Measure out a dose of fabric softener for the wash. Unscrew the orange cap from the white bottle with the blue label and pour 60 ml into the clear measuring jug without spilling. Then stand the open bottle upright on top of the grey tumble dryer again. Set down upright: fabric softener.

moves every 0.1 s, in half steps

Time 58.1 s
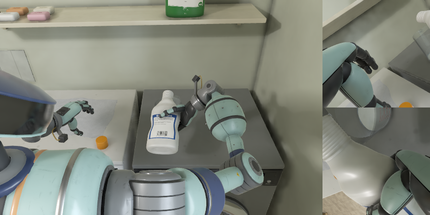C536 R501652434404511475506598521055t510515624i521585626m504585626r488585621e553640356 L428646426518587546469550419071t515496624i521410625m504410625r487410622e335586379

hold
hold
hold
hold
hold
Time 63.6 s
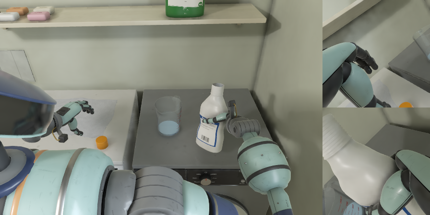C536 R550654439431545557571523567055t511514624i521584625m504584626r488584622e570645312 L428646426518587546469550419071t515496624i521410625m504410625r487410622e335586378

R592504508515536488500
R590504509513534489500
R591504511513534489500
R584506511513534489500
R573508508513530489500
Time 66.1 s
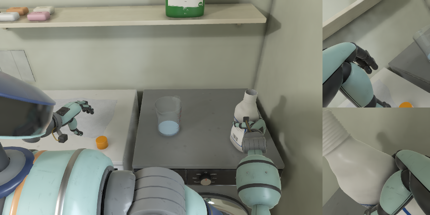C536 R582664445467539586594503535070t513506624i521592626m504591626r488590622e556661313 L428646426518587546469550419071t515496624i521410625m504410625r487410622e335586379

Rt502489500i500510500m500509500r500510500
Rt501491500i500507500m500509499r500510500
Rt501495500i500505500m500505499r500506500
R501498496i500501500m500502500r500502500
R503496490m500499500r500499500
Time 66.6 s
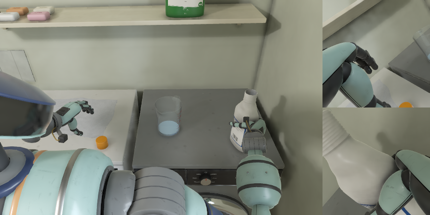C536 R582664445467539586594503535090t515495624i521600626m504600625r488601622e556661313 L428646426518587546469550419071t515496624i521410625m504410625r487410622e335586379

R506490481t500503500i500501499
R514482461t500510501i500501499m500497500r500496500
R521474444t500514502i500497501m500496501r500499500
R527468431t500496500i500500499m500499500
R530460422i500502498m500501500e527468450
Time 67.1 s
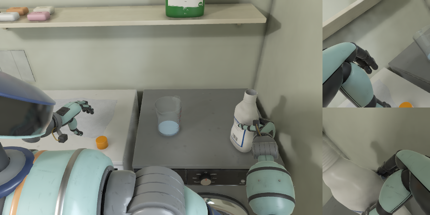C536 R587658433467539586594503535080t515501625i521595627m504597626r488599622e560658303 L428646426518587546469550419071t515496624i521410625m504410625r487410622e335586379

R531452419i500503498e528462448
R531446419i501504498e527460450
R527446427i501504498e522464459
R523452439i500504498e517470471
R516462454i500504498e512478485
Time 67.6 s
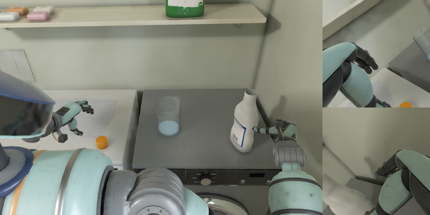C536 R594645415467539586594503535086t515495625i521594627m504598626r488599622e565649286 L428646426518587546469550419071t515496624i521410625m504410625r487410622e335586379

R511478471i500504498e508488499
R505488485i500504498e508494512
Ri500504498e508496518
Ri500504498
Ri501504498
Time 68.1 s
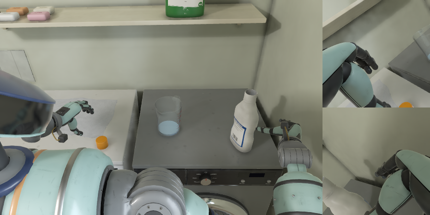C536 R595643413466539586593503535086t515495625i520594628m504598626r488599622e565647283 L428646426518587546469550419071t515496624i521410625m504410625r487410622e335586379

Ri501505498
Ri500505498
R501500496i500505498
R501500497i500504498
R501500497i500504498
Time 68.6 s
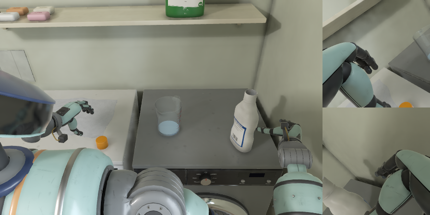C536 R595643413466539586594503535086t515495625i521594627m504598626r488599622e565647283 L428646426518587546469550419071t515496624i521410625m504410625r487410622e335586379

Ri500504498
Ri500504498
Ri500504498
Ri501504498
Ri501504498
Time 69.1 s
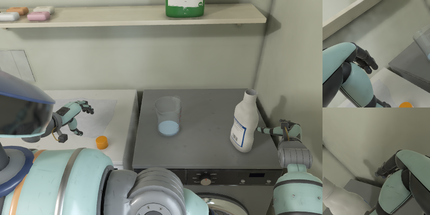C536 R595643413466539586594503535086t515495625i521594628m504598626r488599622e565647283 L428646426518587546469550419071t515496624i521410625m504410625r487410622e335586379

Ri500505498
Ri500505498
Ri500505498
Ri500504498
Ri500504498
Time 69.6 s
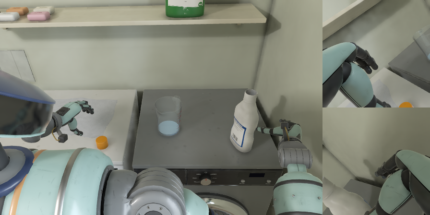C536 R595643413466539586594503535086t515495625i521594627m504598626r488599622e565647283 L428646426518587546469550419071t515496624i521410625m504410625r487410622e335586379

Ri500504498
Ri501504498
Ri501504498
Ri500504498
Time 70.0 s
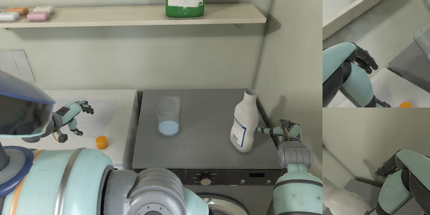C536 R595643413466539586594503535086t515495625i521594628m504598626r488599622e565647283 L428646426518587546469550419071t515496624i521410625m504410625r487410622e335586379

Ri500504498
Ri500504498
Ri500505498
Ri500505498
Ri500505498
Ri500504498
Ri501504498
Ri501504498
Ri500504498
Ri500504498
Ri500504498
Ri500504498
Ri500505498
Ri500505498
Ri500505498
Ri501504498
Ri501504498
Ri500504498
Ri500504498
done
